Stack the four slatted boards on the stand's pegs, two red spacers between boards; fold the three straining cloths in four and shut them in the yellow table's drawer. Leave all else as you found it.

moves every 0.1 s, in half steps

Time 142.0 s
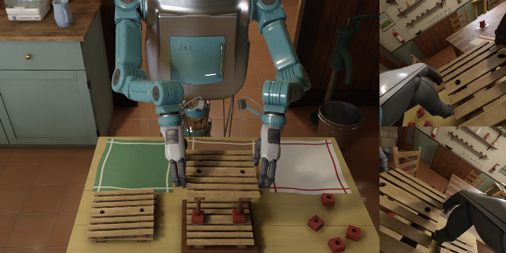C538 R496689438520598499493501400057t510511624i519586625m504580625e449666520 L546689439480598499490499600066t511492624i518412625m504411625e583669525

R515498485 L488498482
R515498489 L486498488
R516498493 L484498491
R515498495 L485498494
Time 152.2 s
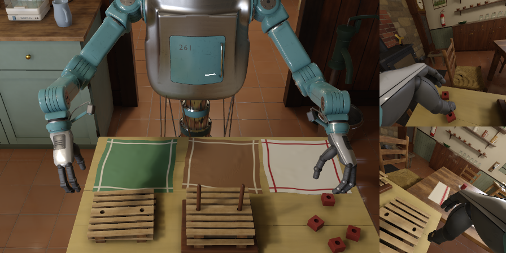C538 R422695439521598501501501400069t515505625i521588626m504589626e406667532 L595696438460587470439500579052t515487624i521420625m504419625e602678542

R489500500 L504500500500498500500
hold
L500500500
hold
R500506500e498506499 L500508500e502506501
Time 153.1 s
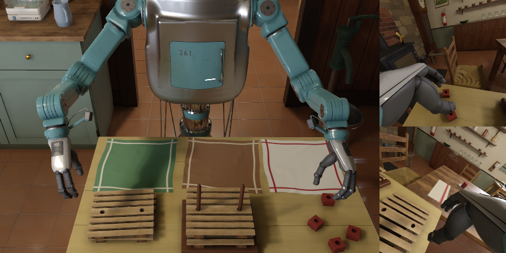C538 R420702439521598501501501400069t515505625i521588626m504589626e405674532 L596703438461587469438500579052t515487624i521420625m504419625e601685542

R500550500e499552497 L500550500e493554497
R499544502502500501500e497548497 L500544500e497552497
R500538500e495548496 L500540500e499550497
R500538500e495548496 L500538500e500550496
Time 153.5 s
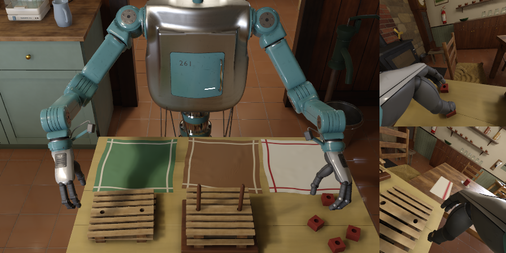C538 R420712439521598501501501400069t515505625i521588626m504589626e405685531 L596713438460587470438499579052t515487624i521420625m504419625e600697541

R500540500e497550497 L500540500e497550497
R500540500e497548497 L500538500e497550497
R500540500e495548496 L500540500e497550497
R500538500e494548498 L500540500e497550497
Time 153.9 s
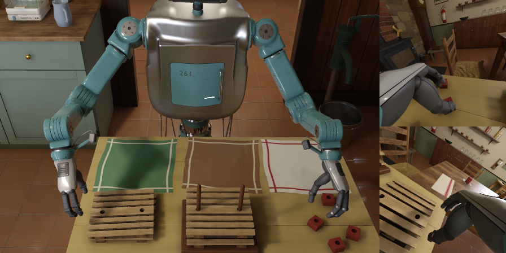C538 R420720439521598501501501400069t515505625i521588626m504589626e404696531 L596721438460587470438499579052t515487624i521420625m504419625e599708540

R500534500e494548498 L500536500e498550495
R500522500498500499500e492544494 L500522500498500499500e499548491
Re494526498 Le496528494
hold
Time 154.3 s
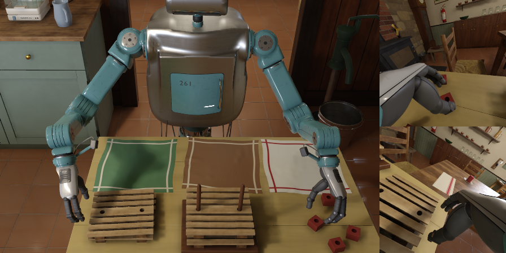C538 R421726439521598501501501400069t515505625i521588626m504589626e402705530 L596728438461587469438500579052t515487624i521420625m504419625e598717539

hold
L499502502
hold
R500502500 L500502500
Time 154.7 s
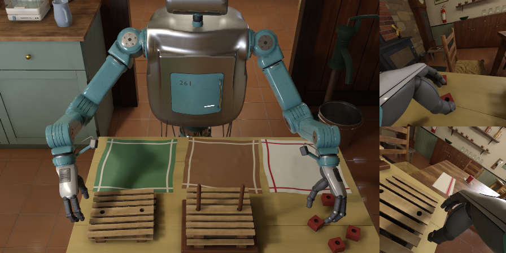C538 R421726439521598501501500400069t515505625i521588626m504589626e403704530 L596727438461587469438500579052t515487624i521420625m504419625e598717539

L500508500
L500516500
L500526500
L502532501
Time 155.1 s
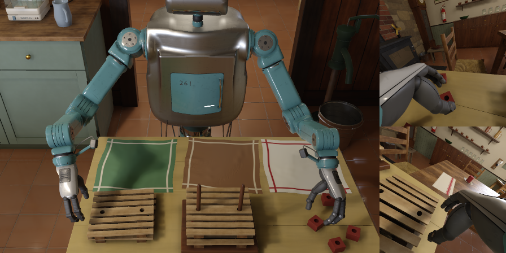C538 R421726439521598501501500400069t515505625i521588626m504589626e403704530 L596730438461587469438500579052t515487624i521420625m504419625e598718540

L502536501
L502536501
L500528500
L500520500500498500500
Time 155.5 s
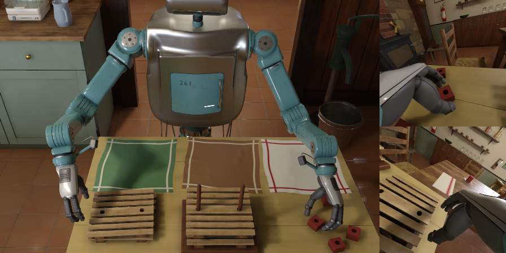C538 R420726439521598501501500400069t515505625i521588626m504589626e403704530 L596737438461587469438500579052t515487624i521420625m504419625e597720542

hold
L500504500
hold
hold
L499500502t500498500i500502500m500502500
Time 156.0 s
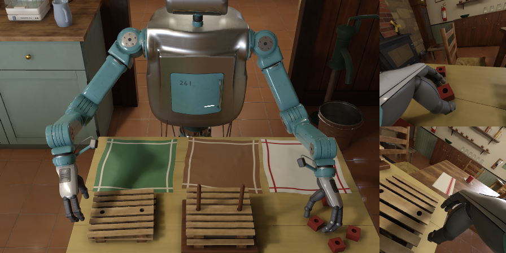C538 R420726439521598501501500400069t515505625i521588626m504589626e403704530 L596738438461587469438500578052t515487624i521420625m504419625e596720542

L499498502t500493500i500507500m500508500
L499498502t500488500i500512500m500512500
Lt500489500i500512500m500512500
Lt500490500i500505500m500506500
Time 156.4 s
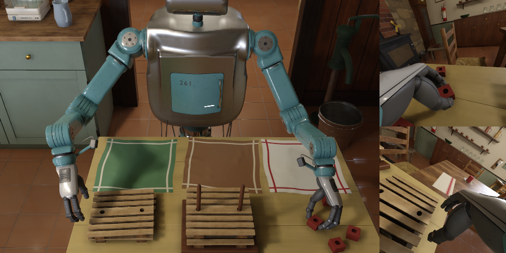C538 R420726439521598501501500400069t515505625i521588626m504589626e403704530 L596738439461587469438500578031t515477625i521431626m504431626e597720542

Lt500502500m500501500
Lt500497499i500503499m500502499
Lt500492497i500507498m500504498
Lt501487497i500508498m500504498
hold
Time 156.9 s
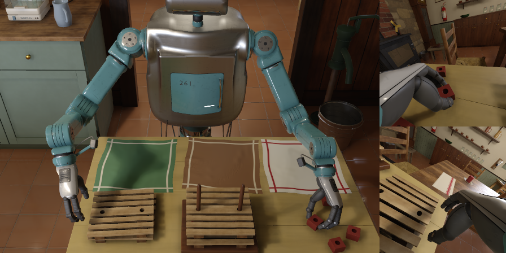C538 R420726439521598501501500400069t515505625i521588626m504589626e403704530 L596738439461587469438500578030t515477624i521432625m504432625e597720542

Lt501487498i500508499m500504499
hold
L500496500m500505499
L500480500t501488497
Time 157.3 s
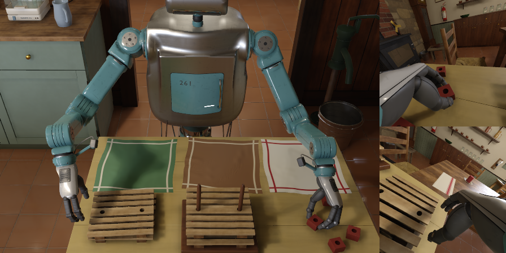C538 R420726439521598501501500400069t515505625i521588626m504589626e403704530 L596738439461587469438500578030t515476624i521432626m504431625e597720542

L500460500
L498438499
L494424500500504500500
L483420499500510500500
